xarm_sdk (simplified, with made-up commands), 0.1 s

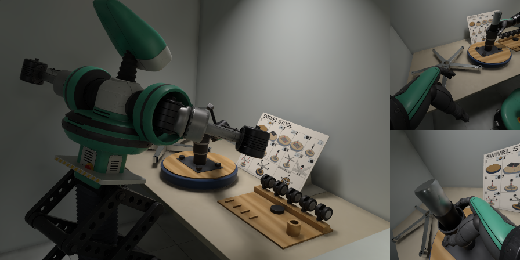R 572 54 205, -3 86 -50, 100 4 0, 69, tips 15 4 124, 24 88 125, 7 89 125, -11 43 56, -22 42 51. L 371 524 229, -15 -46 -88, -96 29 0, 96, tips 15 12 123, 23 -106 124, 6 -106 125, -10 -40 69, -21 -38 65. Base. Camera -778 -1106 761, 71 64 -29, 68 -73 5
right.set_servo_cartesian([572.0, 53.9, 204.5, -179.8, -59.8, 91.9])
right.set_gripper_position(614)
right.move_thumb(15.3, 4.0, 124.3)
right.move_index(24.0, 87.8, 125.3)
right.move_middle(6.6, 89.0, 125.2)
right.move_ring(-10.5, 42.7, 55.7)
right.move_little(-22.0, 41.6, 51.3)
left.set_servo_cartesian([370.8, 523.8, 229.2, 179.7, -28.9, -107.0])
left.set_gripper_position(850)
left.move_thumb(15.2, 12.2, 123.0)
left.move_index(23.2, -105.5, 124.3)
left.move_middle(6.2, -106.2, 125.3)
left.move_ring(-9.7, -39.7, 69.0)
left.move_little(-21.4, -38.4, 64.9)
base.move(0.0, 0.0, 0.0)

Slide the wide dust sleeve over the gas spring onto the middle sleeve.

right.set_servo_cartesian([572.0, 53.8, 203.1, -179.3, -59.7, 91.4])
right.set_gripper_position(482)
right.move_thumb(15.3, 22.0, 124.3)
right.move_index(23.0, 77.8, 125.3)
right.move_middle(6.6, 81.0, 125.2)
right.move_ring(-10.8, 43.0, 55.2)
right.move_little(-21.2, 40.6, 52.1)
left.set_servo_cartesian([372.4, 523.7, 228.8, 179.7, -28.9, -107.0])
left.move_thumb(15.1, 12.0, 123.1)
left.move_index(23.1, -105.7, 124.2)
left.move_middle(6.3, -106.2, 125.3)
left.move_ring(-9.7, -39.7, 67.1)
left.move_little(-20.9, -38.2, 63.2)
